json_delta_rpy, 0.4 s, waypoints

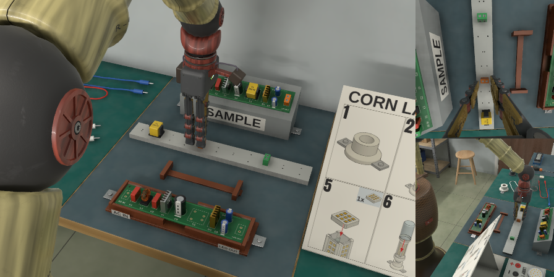R 702 249 908, 0 0 -100, -98 -22 0, 30. Camera 54 -182 1520, 66 41 -63, 55 -84 2

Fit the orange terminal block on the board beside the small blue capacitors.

{"arm": {"position": {"x": -0.1, "y": -0.9, "z": -8.7}, "rotation": {"roll": 0.0, "pitch": -0.1, "yaw": 0.0}, "grip": 0.13}}
